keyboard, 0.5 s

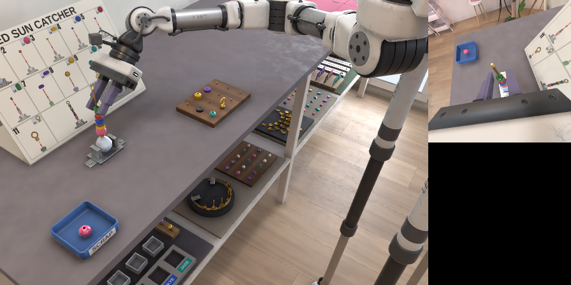R -258 554 766, -43 67 -60, -81 1 59, 27. Camera 696, 2 65 76, 100 -3 0

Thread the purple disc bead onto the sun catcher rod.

> d36 r4 w47
